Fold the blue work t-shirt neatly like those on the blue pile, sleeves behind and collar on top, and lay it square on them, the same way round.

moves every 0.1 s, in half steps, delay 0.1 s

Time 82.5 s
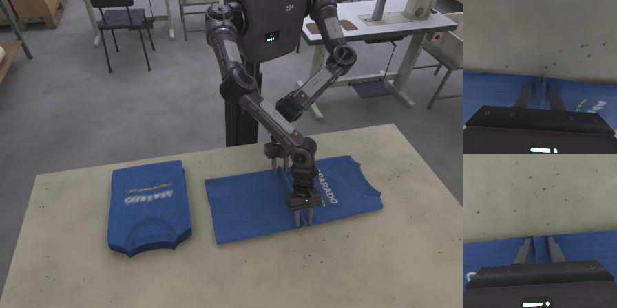C547 R563749395508594466402501478034e504644454 L549749454507594466598500522034e603659517

R498506504501500502496 L503506503502500499496
hold
hold
hold
R498506504500498500495 L503506503501500502496
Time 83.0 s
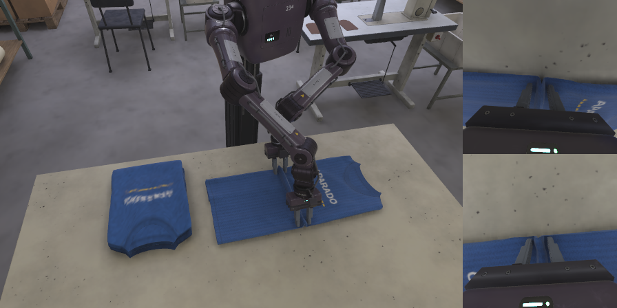C547 R563749395508594466402500478031e505644454 L549749454508594466598500522031e602659517

hold
L504506505
hold
R497506503501500502496 L503506503500498500495
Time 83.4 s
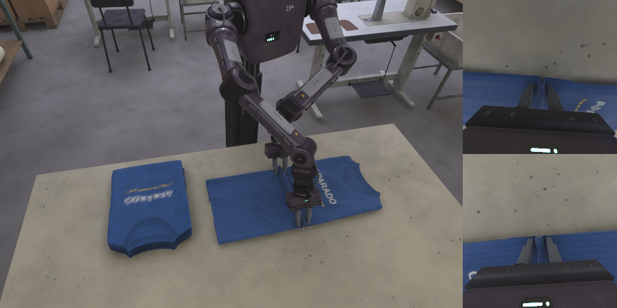C547 R563749395508594466403501477026e504644454 L549749454507594466598501522027e603659518

hold
R498506504 L503506503502500499500
hold
R498506504500500500496 L503506503500500500496
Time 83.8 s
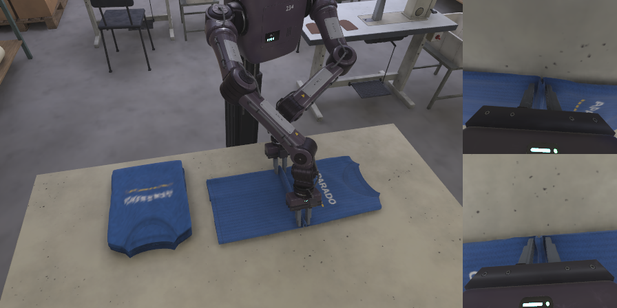C547 R563749395508594467403500477022e505644454 L549749454507594466597501522022e602659518

L503506503500500500500
L504506505
hold
R498506504501500502495 L503506503502500499495
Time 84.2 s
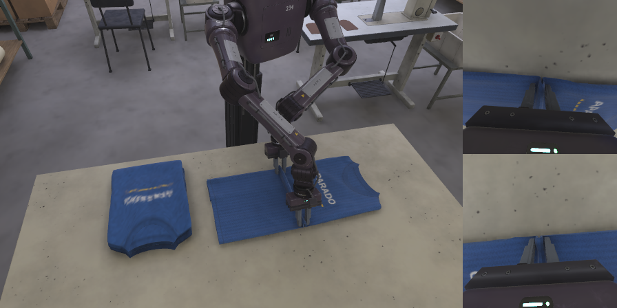C547 R563749395508594467403501477019e505644454 L549749454507594466598500522019e603659518

hold
R498506504
hold
R498506504500500500493 L504506505500500500493
R498506504500500500493 L504506505500500500493
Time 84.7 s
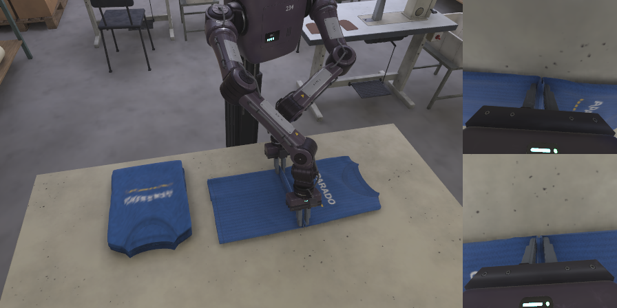C547 R563749395508594467403500477015e505644454 L548749454508594466598500522015e602659517

hold
hold
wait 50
R498496504 L503498503
R497488505 L503488503
